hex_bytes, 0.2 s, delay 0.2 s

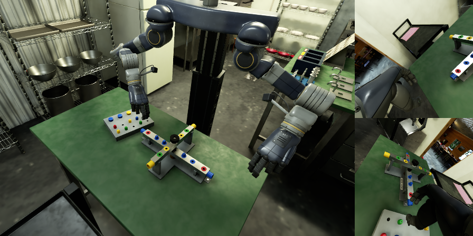R -124 568 699, 0 100 -1, 41 -1 -91, 34, tips 15 22 124, 24 71 126, 6 71 125, -10 40 66, -22 39 59. L 276 467 350, -1 100 0, 75 1 66, 37, tips 15 -21 125, 23 -72 125, 6 -73 125, -10 -40 66, -21 -39 60. Base. Camera 1527, 4 64 77, 100 -6 0

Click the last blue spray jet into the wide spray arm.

7DC6D886A81180A71BA5E8008008008008008008008008008008008008008008008008008008008008009DF800800800800800800800800800800800800800800800800800800
